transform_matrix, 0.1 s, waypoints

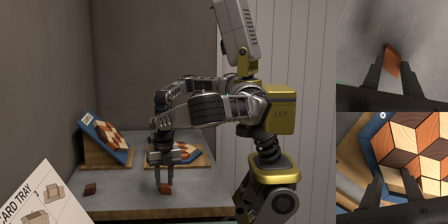R 382 -138 52, 0 1 -100, -91 42 0, 35. L 346 232 37, 0 0 -100, -93 -37 0, 32. Base. Camera 240 1313 538, 8 -97 -23, -100 -8 -2
right matrix: -0.416 -0.909 0.001 0.382 -0.909 0.416 0.006 -0.138 -0.006 0.001 -1.000 0.052; gripper: 0.035
left matrix: 0.366 -0.931 0.003 0.346 -0.931 -0.366 0.004 0.232 -0.003 -0.005 -1.000 0.037; gripper: 0.032
base: 0.000 0.000 0.000

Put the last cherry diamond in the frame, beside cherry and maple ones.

right matrix: -0.409 -0.913 0.000 0.382 -0.913 0.409 0.005 -0.138 -0.005 0.002 -1.000 0.056
left matrix: 0.373 -0.928 0.002 0.346 -0.928 -0.373 -0.001 0.232 0.002 -0.001 -1.000 0.041; gripper: 0.029
